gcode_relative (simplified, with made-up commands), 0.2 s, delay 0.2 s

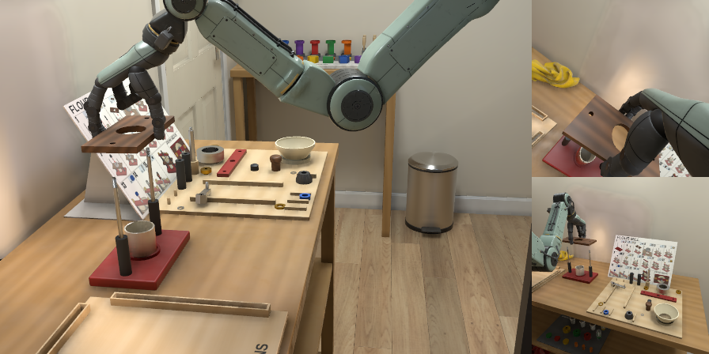R 467 573 269, -1 -1 -100, 76 65 -1, 94, tips 19 0 148, 31 114 150, 8 114 150, -13 52 67. Base. Camera -524 1048 582, 73 -58 -36, -63 -77 -3

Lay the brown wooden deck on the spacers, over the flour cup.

G91 G1 X0.0 Y0.9 Z-10.0 A0.0 B0.0 C0.0 S79.2
